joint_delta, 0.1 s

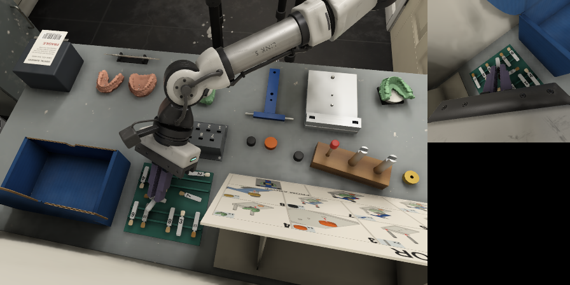R joints -28 93 98 98 125 50 -49, 869 -267 72, 62 -36 -70, -57 -82 -9, 8. Torso joints 647. Base. Camera 1018 -112 609, -42 -7 -90, 2 100 -9

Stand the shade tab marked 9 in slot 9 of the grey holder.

R471553507571485513551492
